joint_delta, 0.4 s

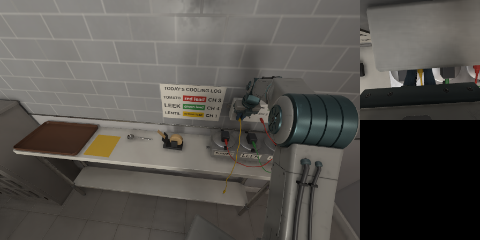R joints -26 31 -12 83 10 51 -14, 650 203 1059, 25 12 -96, 42 -91 0, 13. Torso joints 518. Camera -4 193 1538, 65 39 -66, 51 -86 0

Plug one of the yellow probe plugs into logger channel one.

R500500501500501498499487
